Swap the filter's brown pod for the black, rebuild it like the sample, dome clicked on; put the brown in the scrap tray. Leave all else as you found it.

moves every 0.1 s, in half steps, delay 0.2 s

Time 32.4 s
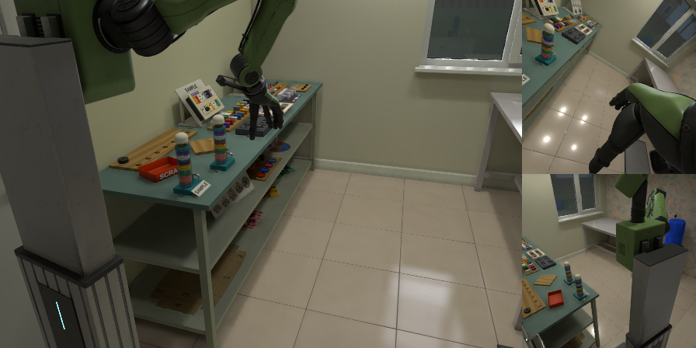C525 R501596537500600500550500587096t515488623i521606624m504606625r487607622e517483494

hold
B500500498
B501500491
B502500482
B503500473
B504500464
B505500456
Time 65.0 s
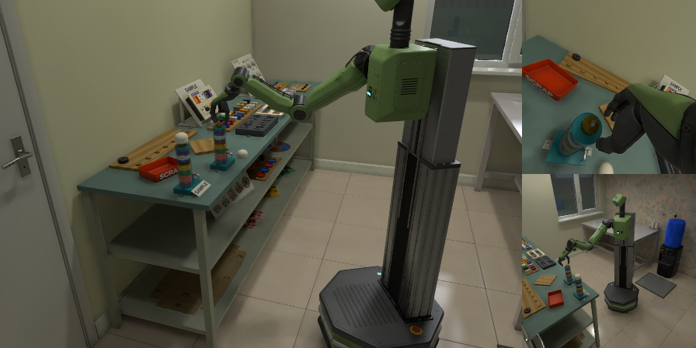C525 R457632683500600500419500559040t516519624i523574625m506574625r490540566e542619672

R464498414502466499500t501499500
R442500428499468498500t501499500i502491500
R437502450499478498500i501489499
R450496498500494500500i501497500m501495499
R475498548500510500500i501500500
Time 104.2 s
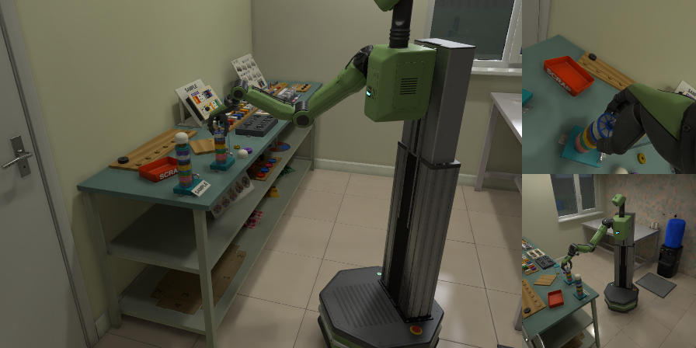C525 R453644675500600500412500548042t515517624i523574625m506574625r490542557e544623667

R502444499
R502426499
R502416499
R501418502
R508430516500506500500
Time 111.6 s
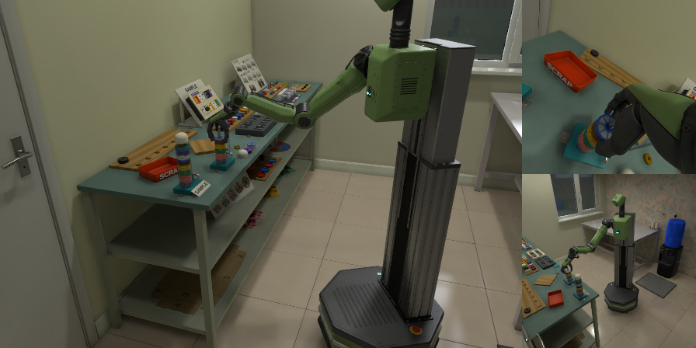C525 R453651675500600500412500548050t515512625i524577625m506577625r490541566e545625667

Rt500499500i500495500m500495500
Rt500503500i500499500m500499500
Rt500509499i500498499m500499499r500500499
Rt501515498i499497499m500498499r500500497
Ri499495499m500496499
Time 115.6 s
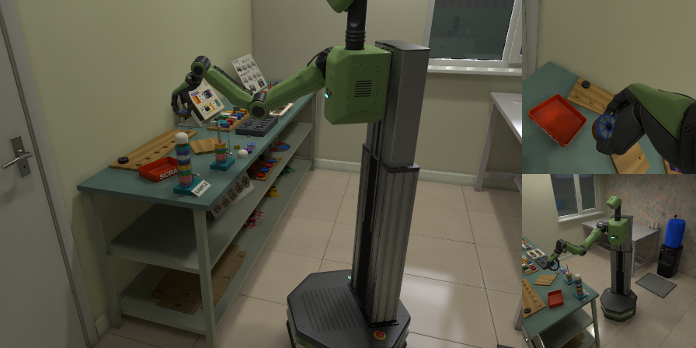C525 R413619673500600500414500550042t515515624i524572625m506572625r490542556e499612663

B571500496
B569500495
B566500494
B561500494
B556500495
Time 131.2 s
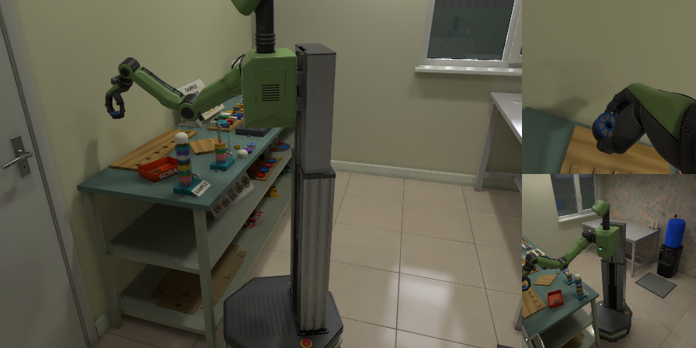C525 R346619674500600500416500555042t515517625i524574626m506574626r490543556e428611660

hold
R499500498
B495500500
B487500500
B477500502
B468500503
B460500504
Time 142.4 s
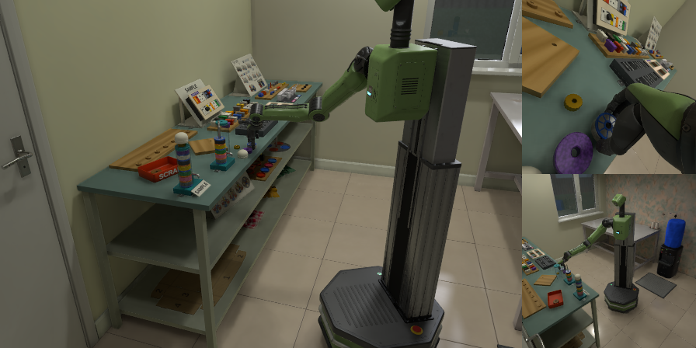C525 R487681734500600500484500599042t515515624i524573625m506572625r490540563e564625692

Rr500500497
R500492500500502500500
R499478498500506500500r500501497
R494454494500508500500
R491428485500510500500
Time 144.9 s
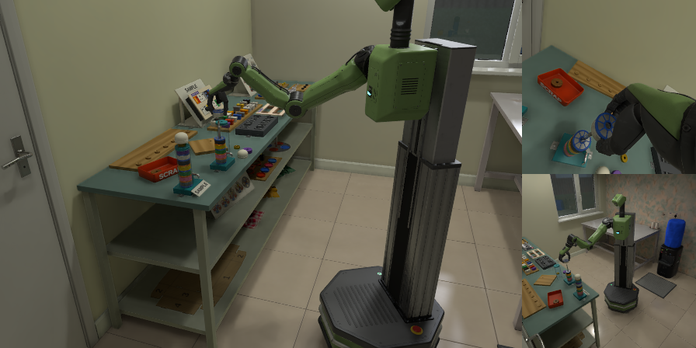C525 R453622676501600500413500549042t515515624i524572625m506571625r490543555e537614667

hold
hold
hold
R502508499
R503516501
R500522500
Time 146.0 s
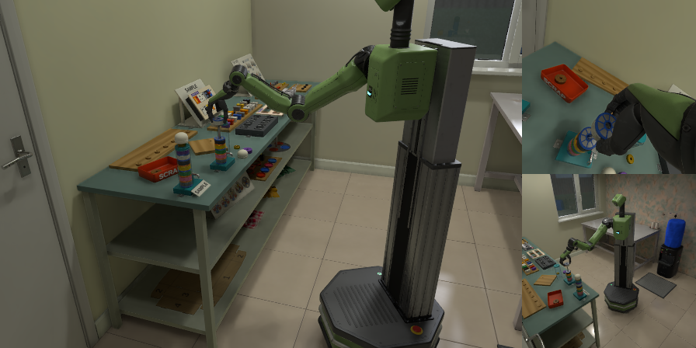C525 R453631675500600500413500549042t515515624i524572625m506571625r490543555e540618667

R500556500
R500558500
R502544499
R502526499
Rt499513499i500494499
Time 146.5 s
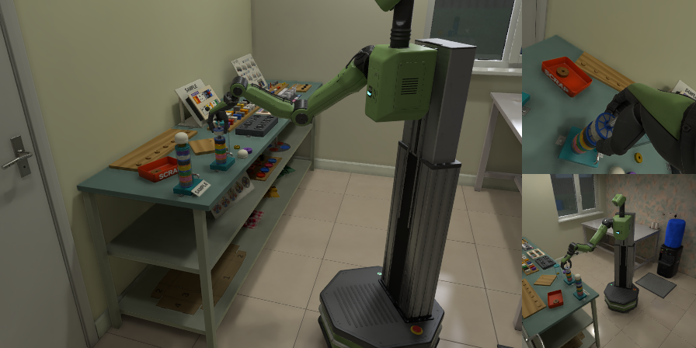C525 R453642676500600500413500549042t515515624i524573625m506571625r490543555e543622667

hold
hold
Rt500506499i499497499m500497499
Rt501500500i499500500m500499500
Rt501498500i499502500m500501500
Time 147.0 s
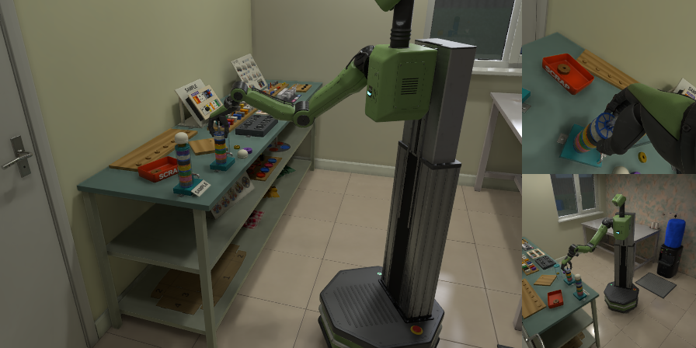C525 R453646675500600500413500549042t514515625i524572625m506572625r490543555e544623667

Rt501497500i500503500m500503500
Rt500496500i500504500m500504500
R499496498t500493500i500509500m500511500r500499503
R499484498t500492500i500512500m500513500r500498506
R500466500t500496500i500509500r500497507
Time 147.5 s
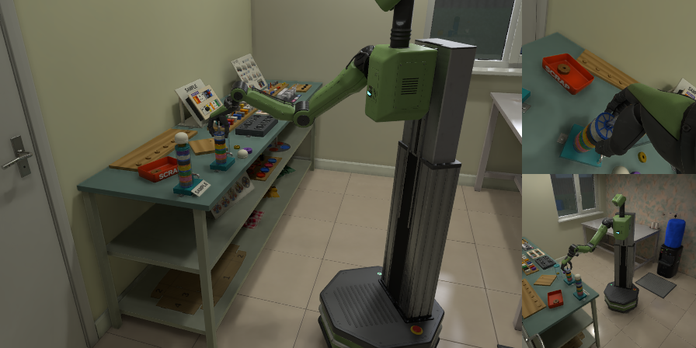C525 R453646675500600500413500549049t515512625i524576625m506575625r490543555e544623667

R500442500r500498506
R503424501500502500500r500500505
R510424505500506500500
R521438515500510500500
R540462532500518500500r500500501
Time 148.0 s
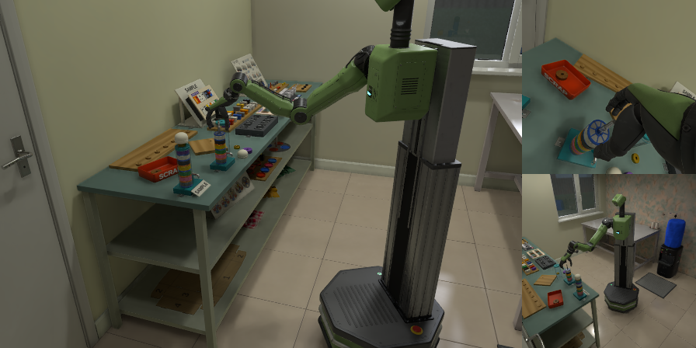C525 R453634675500600500413500550067t515506625i524587626m506587625r490540564e541619667

R560488546500528500500
R568510555500534500500
R564520557500536500500
R557530557499538498500
R550540556499538498500
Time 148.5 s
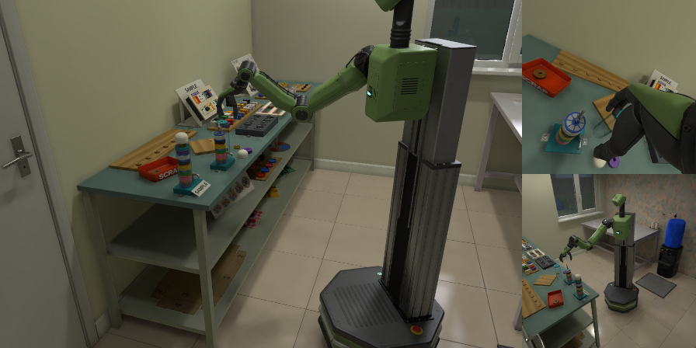C525 R467627686499600500427499568067t515506625i524587626m506588625r490540566e547621678

R542554559500536500500
R536568560500534500500
R527580561501530497500
R518586557499524498500
R510592555500518500500
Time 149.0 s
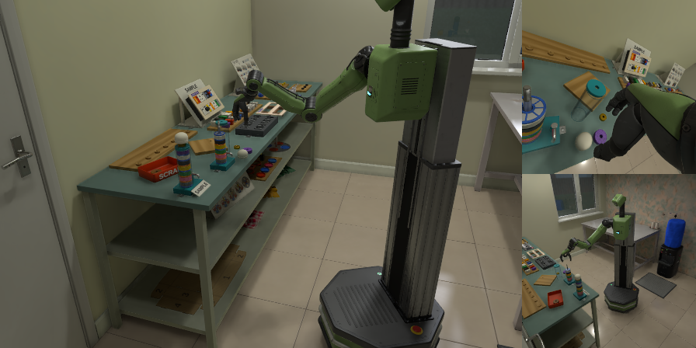C525 R478639700499600500451500587067t515506625i524587626m506588625r490540566e556624686

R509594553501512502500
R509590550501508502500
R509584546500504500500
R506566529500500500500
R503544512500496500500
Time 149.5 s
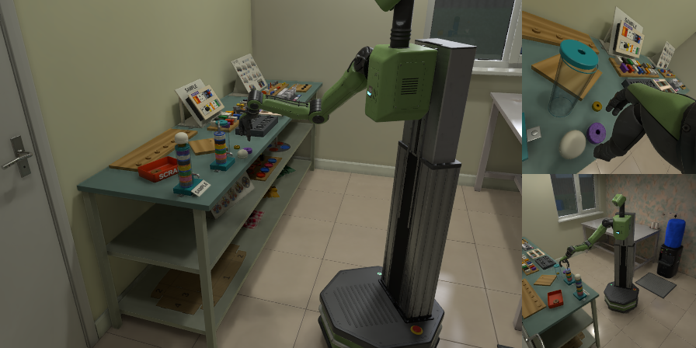C525 R481665715500600500466500594067t515506625i524587626m506588625r490540566e564627690

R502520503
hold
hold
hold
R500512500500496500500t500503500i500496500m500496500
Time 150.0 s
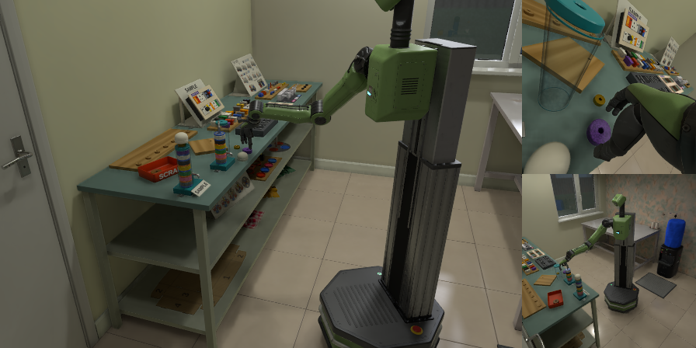C525 R482674718500600500464500593067t515506625i524587626m506588625r490540566e565628689

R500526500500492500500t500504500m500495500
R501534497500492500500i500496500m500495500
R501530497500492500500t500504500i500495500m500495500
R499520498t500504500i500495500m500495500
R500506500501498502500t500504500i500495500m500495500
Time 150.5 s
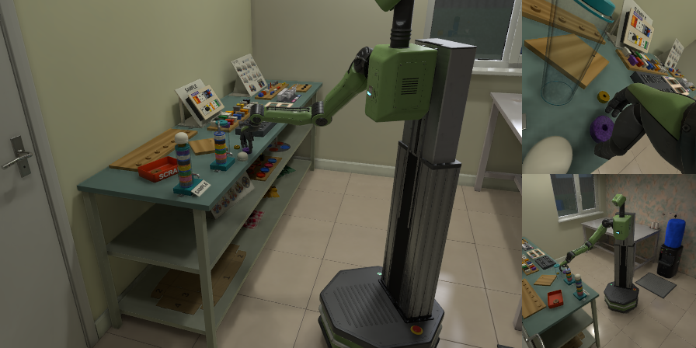C525 R482679718500600500460500592059t515509625i524583626m506583625r490540566e566629689

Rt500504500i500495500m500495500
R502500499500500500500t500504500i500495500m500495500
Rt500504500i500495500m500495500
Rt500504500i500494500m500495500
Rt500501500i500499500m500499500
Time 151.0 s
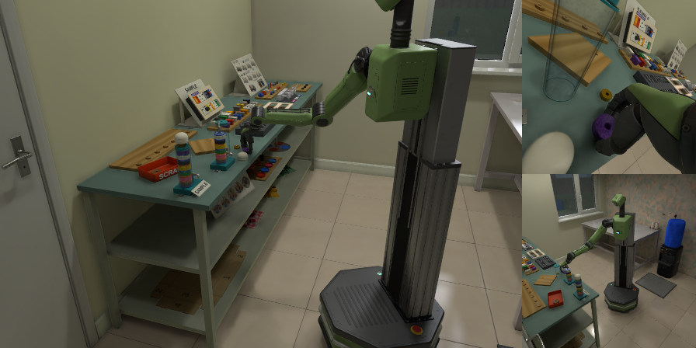C525 R482681718500600500458500591045t515515625i524575626m506575626r490540566e567630689

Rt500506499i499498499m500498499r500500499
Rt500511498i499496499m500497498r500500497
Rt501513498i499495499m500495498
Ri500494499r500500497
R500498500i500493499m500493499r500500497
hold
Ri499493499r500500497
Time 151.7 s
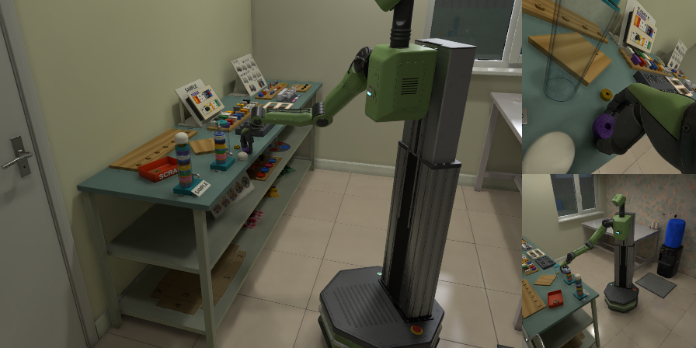C525 R482681718500600500458500591042t515516624i524574625m506574625r490540562e567630688

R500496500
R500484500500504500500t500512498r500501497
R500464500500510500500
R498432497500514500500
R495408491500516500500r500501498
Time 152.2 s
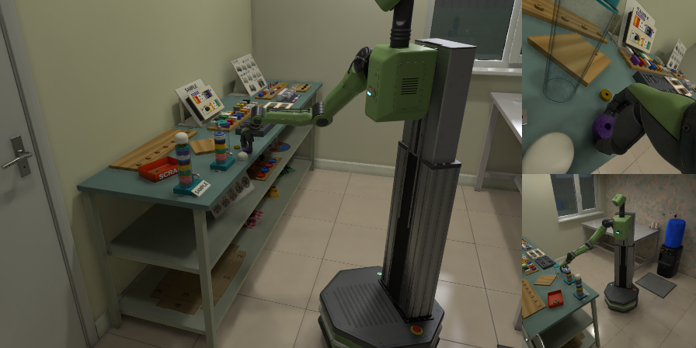C525 R482679718500600500459500591042t515516624i524573625m506573625r490541559e567630689

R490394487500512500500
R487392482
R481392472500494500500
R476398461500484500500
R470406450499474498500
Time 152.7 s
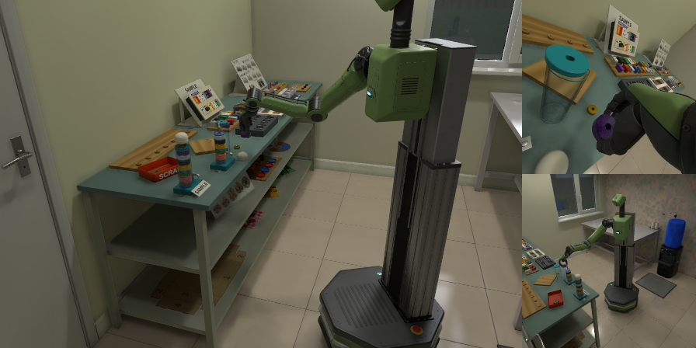C525 R479653715500600500469500595042t515516624i524573625m506573625r490542556e559623690

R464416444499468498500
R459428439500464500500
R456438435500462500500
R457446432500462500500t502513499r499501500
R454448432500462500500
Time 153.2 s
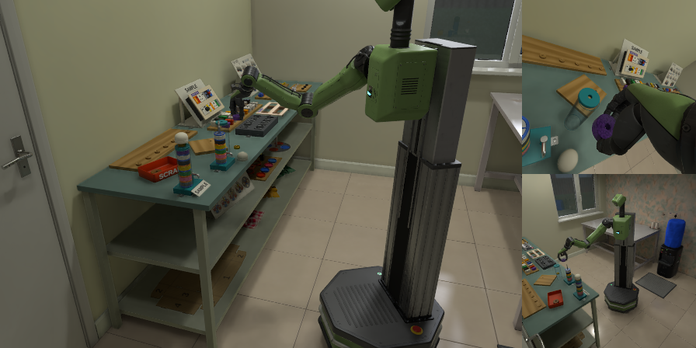C525 R471632703500600500447500585042t515516624i524573625m506573625r490542556e550619686

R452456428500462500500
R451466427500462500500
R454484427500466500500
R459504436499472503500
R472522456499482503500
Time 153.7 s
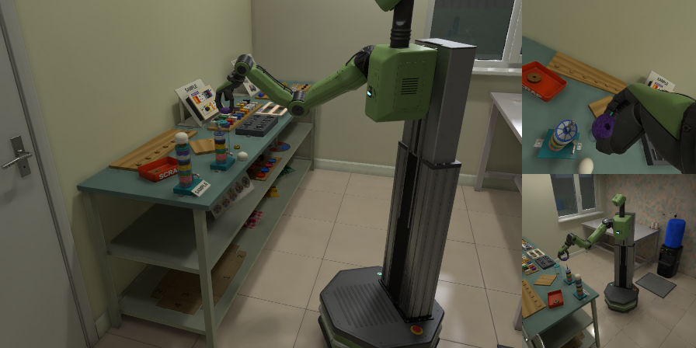C525 R460620685501600500421500561042t516516625i524573625m506573625r489543556e539614674

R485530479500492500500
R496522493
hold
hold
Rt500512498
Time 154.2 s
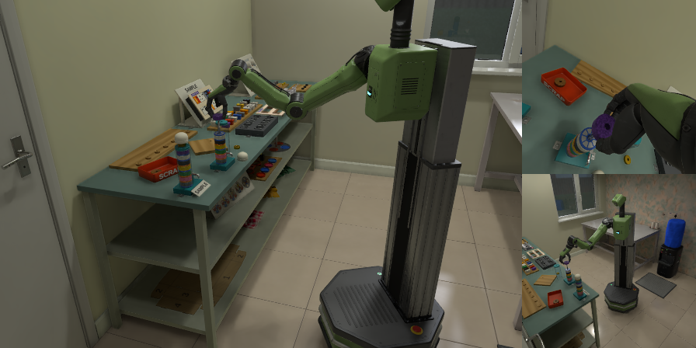C525 R453624675500600500413500549042t516516625i524573625m506573625r489543556e537615667

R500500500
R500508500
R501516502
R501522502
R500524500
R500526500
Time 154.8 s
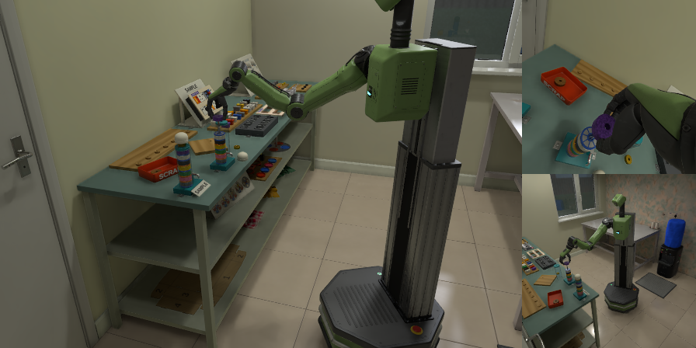C525 R453627675500600500413500549042t516516624i524573625m506573625r489543556e538616667

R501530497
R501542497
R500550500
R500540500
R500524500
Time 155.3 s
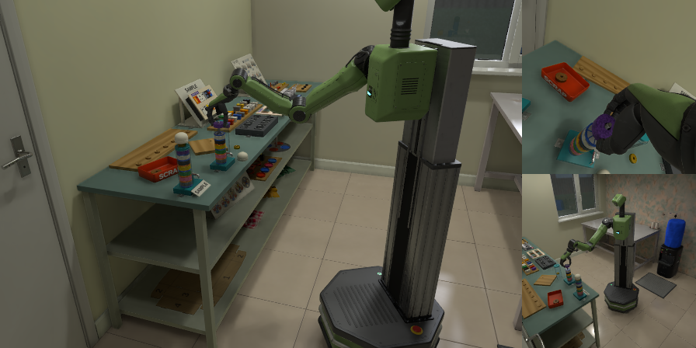C525 R453634675500600500413500549042t516516624i524573625m506573625r489543556e541619667

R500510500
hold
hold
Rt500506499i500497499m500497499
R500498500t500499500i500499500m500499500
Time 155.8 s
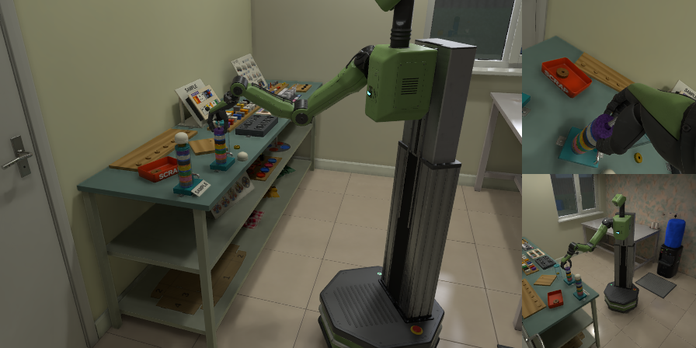C525 R453640675500600500413500549043t516515624i524573625m506573625r489543556e543621667

Rt500499500i500502500m500502500
R501496497t500498500i500503500m500503500
R501486497t500497500i500504500m500504500
R500470500t500493500i500509500m500509500r500499502
R499448503t500486500i500516500m500516500r501498506
R500434507500502500500t500490500r501497507
R501444525500508500500r501498506
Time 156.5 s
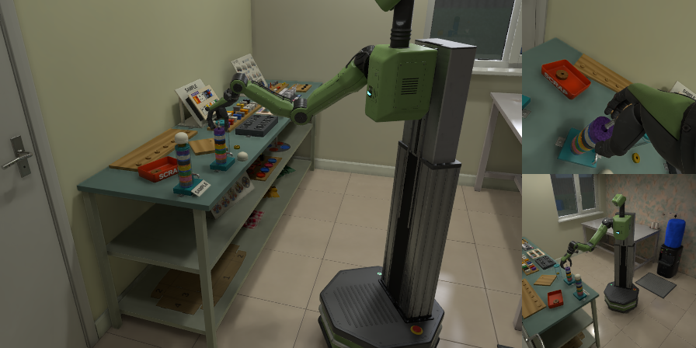C525 R453636675500600500413500549056t516510625i524581626m506580626r489543557e542620667

R502464550500516500500i499502500r500499504
R501494576500522500500r500500503
R502516592500526500500
R502530597500528500500
R501532595500526500500
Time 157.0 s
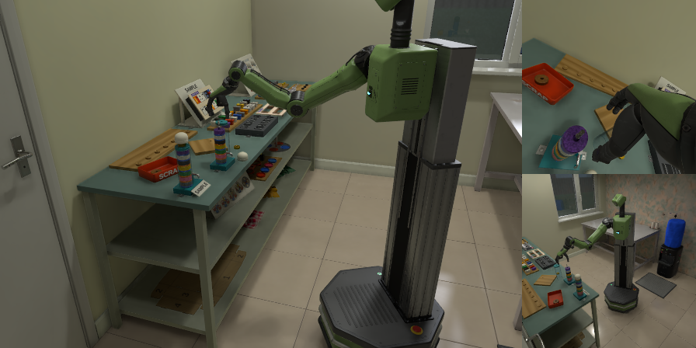C525 R453628690500600500422500562076t516501624i523592626m507592626r490540565e539613674

R503536587500522500500
R503536575501518502500
R503534547501510502500
R502530522
R501518506
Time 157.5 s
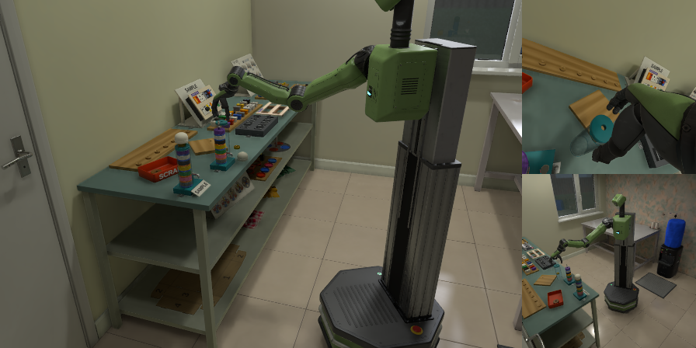C525 R454636710500600500434500575076t516501624i523592626m507592626r490540566e540610681

R501506502500500500500
R502500499
hold
Rt499504500i500497500m500496500
R499504498t499505500i500496500m500495500
R496510498500498500500i500496500
R496514498t500504500i500496500m500495500
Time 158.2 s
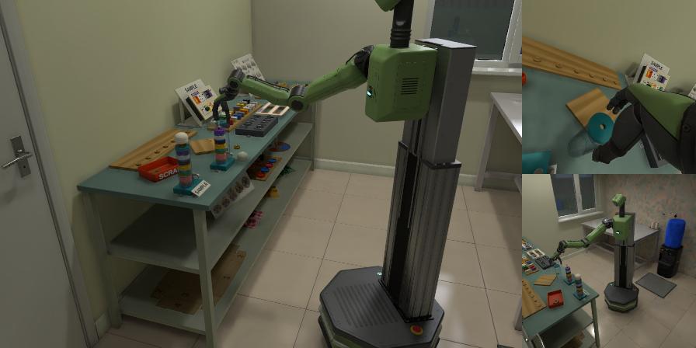C525 R454639712500600500435500576072t515503624i523590626m506590626r490540566e541610682

R496512498500498500500t500504500i500496500m500495500
R496508498t500504500i500496500m500495500
Rt500504500i500496500m500495500
Rt500504500i500495500m500495500
Rt500504500i500495500m500495500
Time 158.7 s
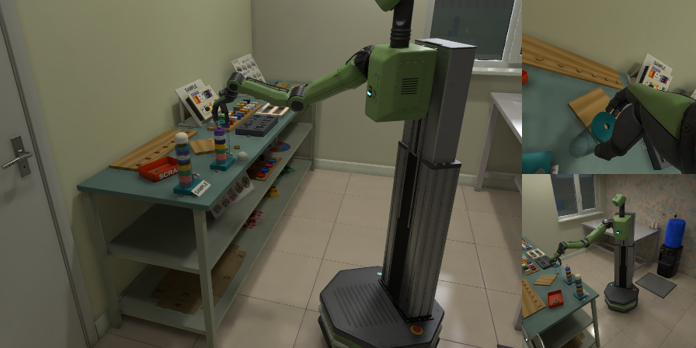C525 R453642711500600500434500575060t515509624i523585625m506583626r490540566e541611681

Rt500504500i500495500m500494500
Rt500499500i500495500m500500499
Rt500501500i500499500m500499500
Rt500506500i500499500m500497499
Rt501512499i500497499m500495499r500500497
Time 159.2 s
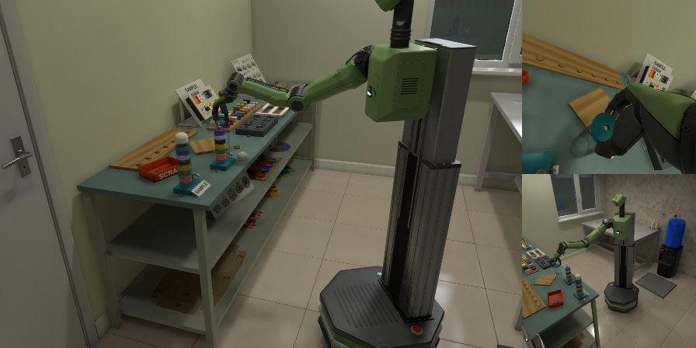C525 R453642711500600500434500575053t515510624i523578626m506578625r490540566e541611681

Rt501513499i500495500m500494499
Rr500500497
Rt500512499i499494500m500492499r500500497
Ri499494499m500492498r500500497
hold
Rr500501497
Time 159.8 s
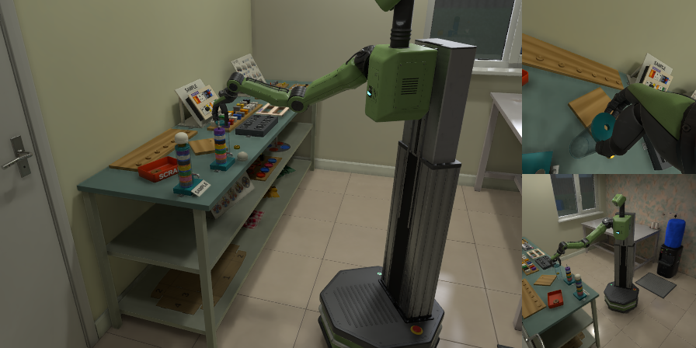C525 R453642711500600500434500575050t515512624i524578626m507578626r490540562e541611681

R503498501
R504496502
R504498502500502500500m500494499r500501498
R504500502
R503502501
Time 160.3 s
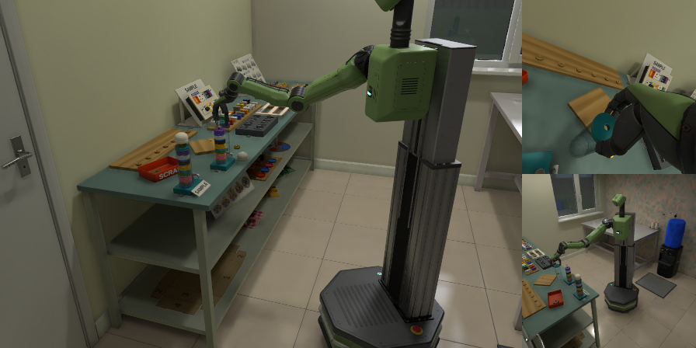C525 R453642711500600500434500575050t515512625i523578625m507577625r490541558e541611681

Rr499501499
hold
hold
R500498500t500507500i500497500m500496500
Rt501500500i500499500m500499500r501499500
Rt500498500i500502500m500501500
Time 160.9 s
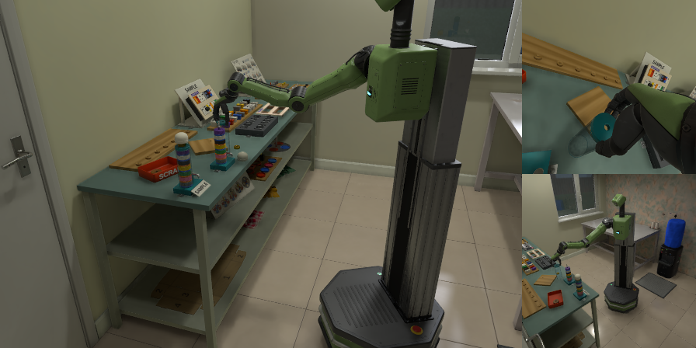C525 R454642712500600500434500576050t515512625i524578625m507577626r489543556e541611681

R500498500t500497500i500503500m500503500
Rt500497500i500504500m500504500
Rt500494500i500508500m500509500r500500503
R502504499t500497500r500499505
R501510497r500498506
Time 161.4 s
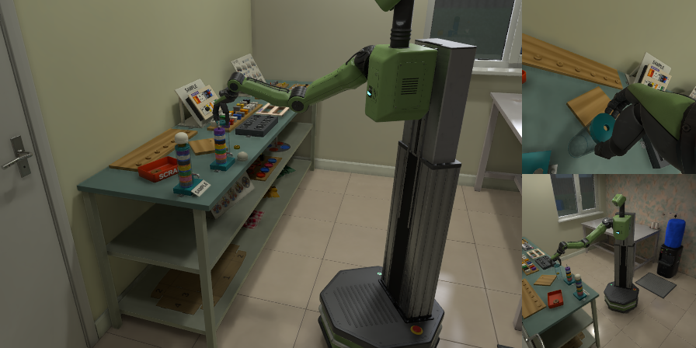C525 R454642712500600500434500576057t515509625i524581626m507580626r490542556e541611681

R501516497r500499506
R501514497r500500505
R501508497
Rr500500502
hold
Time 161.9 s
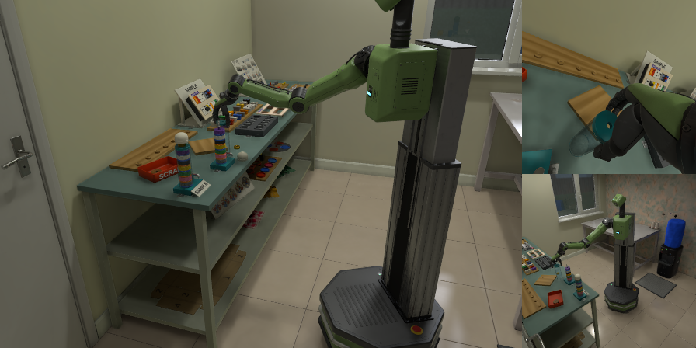C525 R454645711500600500434500575067t515506625i524587626m507587626r490540565e542612681

hold
Rt500504500i500496500m500495500
R502500499
Ri500496500m500495500
Rt500504500i500496500m500494500
R500500500t500504500i500495500m500494500
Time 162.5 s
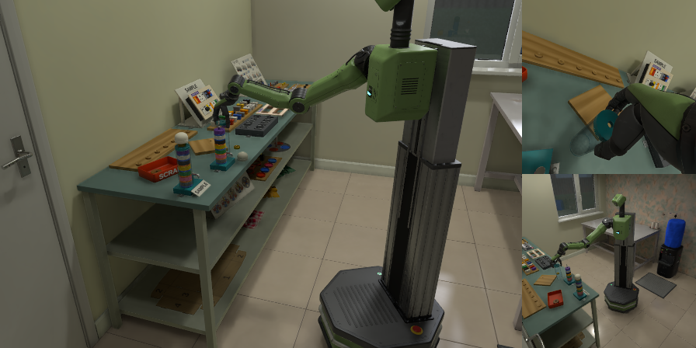C525 R454645711500600500434500575060t515509625i524584626m507583626r490540566e542612681

Ri500495500m500494500
Rt500499500i500495500m500499499
Ri500495500
Rt500504500i500499500m500497499
Rt500511499i500498499m500494499r500500498
Rt501517498i499495499m499492498r500500497
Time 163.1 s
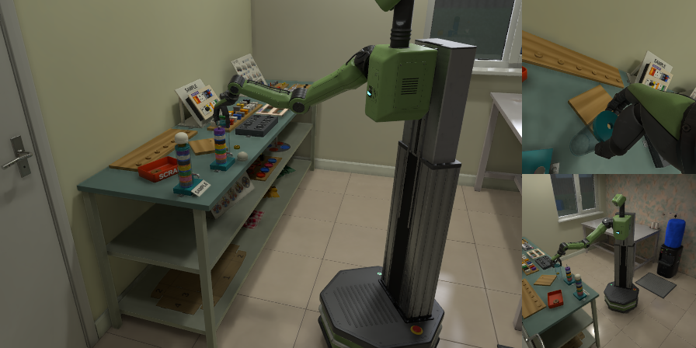C525 R454645711500600500434500575054t515509625i524578626m507579625r490540566e542612681

Ri499494499
Rt501515498i499492499m500491498r500500497
R500496500r500500497
R500484500
R501464497r500500497
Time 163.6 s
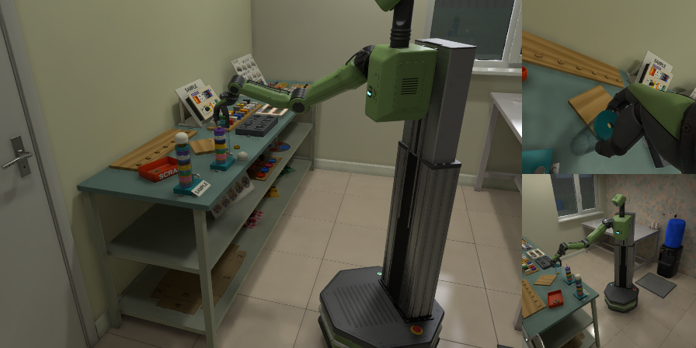C525 R454645711500600500434500575050t515512624i524578625m506577625r490540562e542612681

R501436486500498500500
R499412475500494500500r500501497
R498398466500492500500
R500396461500488500500
R500398458500486500500r500501498
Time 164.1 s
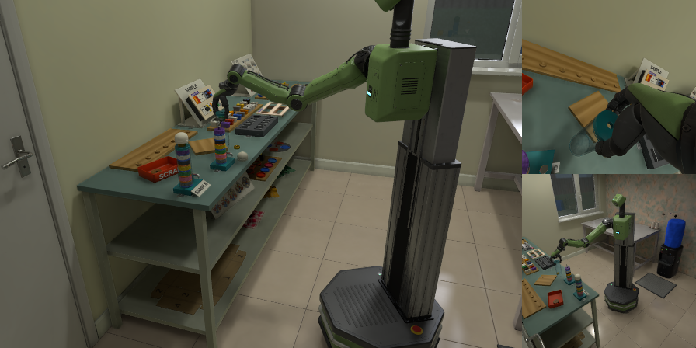C525 R454630708500600500432500574050t515512624i524577625m506577625r490541558e540609681

R499398456500484500500
R498400454500480500500
R499402452500478500500
R499408447500476500500
R498418443499476498500
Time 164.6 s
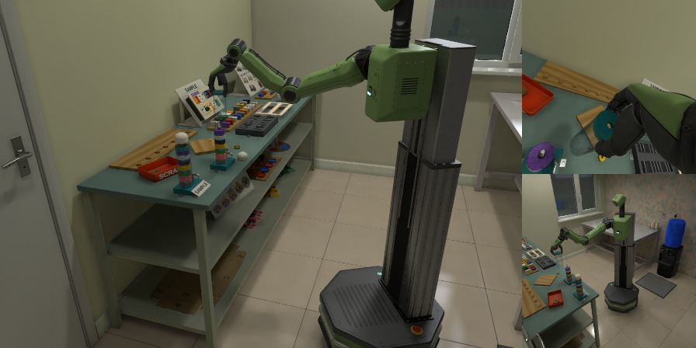C525 R453603696500600500422500563050t515512624i524577625m506577625r490542556e533600677

R499446444499480498500
R498474450500484500500
R497492455500488500500
R499496459500490500500
R500498465500492500500
